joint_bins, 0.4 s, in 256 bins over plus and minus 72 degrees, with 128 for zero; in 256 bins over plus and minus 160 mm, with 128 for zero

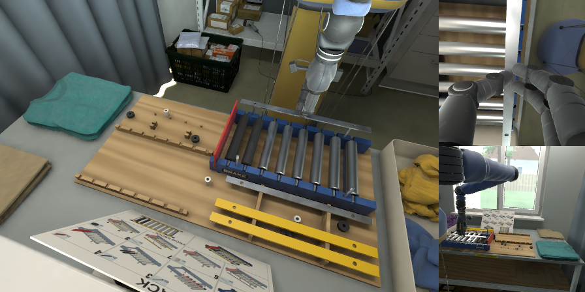R joints 97 29 -115 127 -69 -8 9, 550 -87 155, 0 0 -100, -100 8 0, 0, tips 0 -11 176, 15 9 178, -15 9 178. Torso joints 824. Base. Camera 1105 -225 653, -57 -14 -81, -24 97 0

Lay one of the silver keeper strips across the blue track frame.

126 127 127 129 128 125 129 1 128 128 128 128 128 128 128 128 128 128 128 128 128
